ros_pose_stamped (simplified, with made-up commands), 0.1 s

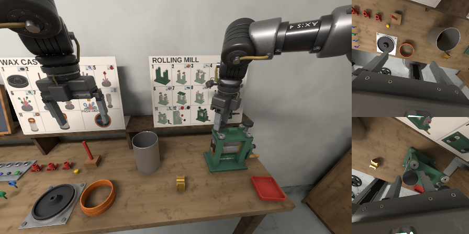R 534 -218 217, 0 0 -100, 63 -78 0, 48. L 486 227 293, 0 0 -100, 0 -100 0, 110. Base. Camera 140 -8 497, 85 -8 -52, -10 -100 0
right_pose: {position: {x: 0.5340, y: -0.2182, z: 0.2169}, orientation: {x: 0.943, y: 0.332, z: 0.000, w: 0.001}}
right_gripper: {position: 0.0479}
left_pose: {position: {x: 0.4860, y: 0.2269, z: 0.2926}, orientation: {x: 1.000, y: 0.000, z: 0.000, w: 0.000}}
left_gripper: {position: 0.1100}
base: {forward: 0.0000, left: 0.0000, turn_left: 0.000}

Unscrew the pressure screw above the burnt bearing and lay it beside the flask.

right_pose: {position: {x: 0.5342, y: -0.2182, z: 0.2168}, orientation: {x: 0.957, y: 0.291, z: -0.001, w: 0.001}}
right_gripper: {position: 0.0259}
left_pose: {position: {x: 0.4860, y: 0.2267, z: 0.2928}, orientation: {x: 1.000, y: 0.000, z: 0.000, w: 0.000}}
